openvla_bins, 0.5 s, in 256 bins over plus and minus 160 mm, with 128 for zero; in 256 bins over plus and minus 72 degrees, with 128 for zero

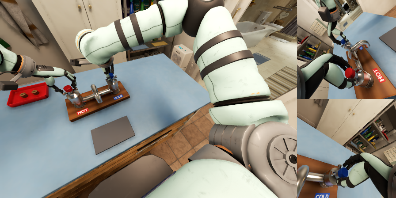R -184 -116 475, -8 60 79, -6 -80 60, 34, tips 13 16 105, 20 63 106, 6 62 105. L -336 -46 408, -10 61 79, -66 56 -51, 33, tips 13 -17 104, 20 -62 105, 5 -63 106. Base. Camera 466, 8 -60 -79

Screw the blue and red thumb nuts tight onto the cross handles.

129 128 128 136 67 46 108 128 128 128 128 127 128 128 128 128 129 128 128 137 66 47 106 128 128 128 128 128 128 128 128 128 128 128 128
